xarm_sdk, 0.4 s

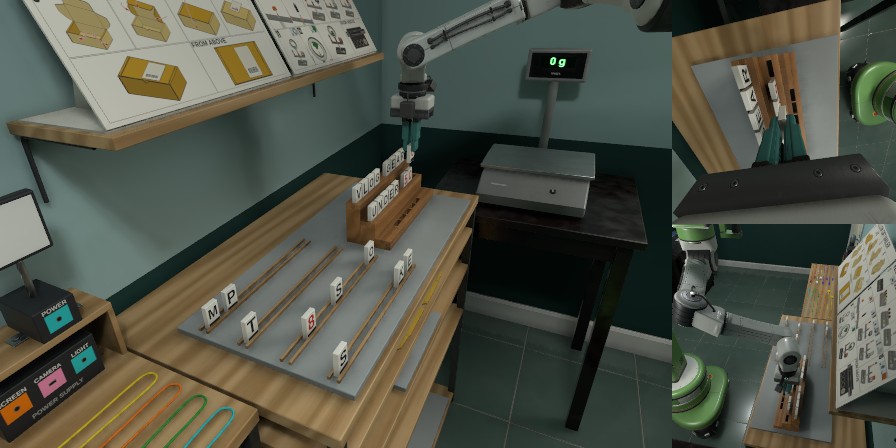R 725 -407 183, 0 0 -100, -99 12 0, 9. Base. Camera 511 656 520, 33 -83 -46, -94 -35 -4
arm.set_servo_cartesian([724.6, -407.4, 182.5, 180.0, 0.2, -97.0])
arm.set_gripper_position(81)
base.move(0.0, 0.0, 0.0)

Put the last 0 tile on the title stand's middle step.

arm.set_servo_cartesian([726.5, -476.5, 154.4, 180.0, 0.0, -97.0])
arm.set_gripper_position(0)
